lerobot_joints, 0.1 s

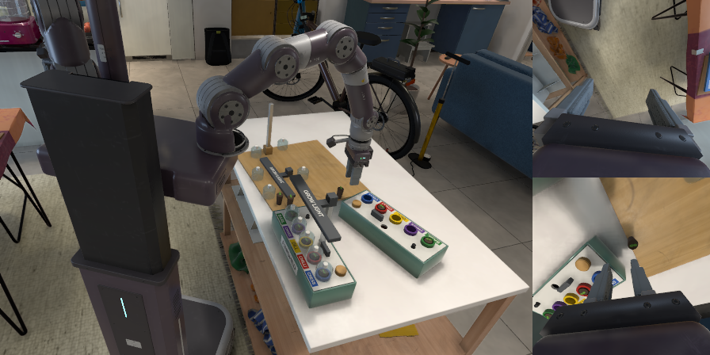R joints 52 55 12 86 -3 25 21, 337 -549 117, 1 -4 -100, 94 34 -1, 34. L joints 45 20 18 99 0 42 -45, 338 462 295, 0 0 -100, 0 100 0, 94. Torso joints 837. Base. Camera -691 -436 803, 80 14 -58, 22 -97 6
{"right_j1.pos": 52.0, "right_j2.pos": 55.2, "right_j3.pos": 11.8, "right_j4.pos": 85.9, "right_j5.pos": -2.6, "right_j6.pos": 24.8, "right_j7.pos": 20.5, "right_grip.pos": 36, "left_j1.pos": 44.7, "left_j2.pos": 20.5, "left_j3.pos": 18.1, "left_j4.pos": 99.2, "left_j5.pos": -0.1, "left_j6.pos": 42.2, "left_j7.pos": -44.6, "left_grip.pos": 100, "t1.pos": 836.9, "forward.pos": 0.0, "left.pos": 0.0, "turn_left.pos": 0.0}

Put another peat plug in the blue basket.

{"right_j1.pos": 48.6, "right_j2.pos": 58.1, "right_j3.pos": 12.2, "right_j4.pos": 84.1, "right_j5.pos": 0.1, "right_j6.pos": 25.1, "right_j7.pos": 21.5, "right_grip.pos": 36, "left_j1.pos": 44.8, "left_j2.pos": 20.4, "left_j3.pos": 18.1, "left_j4.pos": 99.3, "left_j5.pos": 0.0, "left_j6.pos": 42.2, "left_j7.pos": -44.7, "left_grip.pos": 100, "t1.pos": 836.9, "forward.pos": 0.0, "left.pos": 0.0, "turn_left.pos": 0.0}
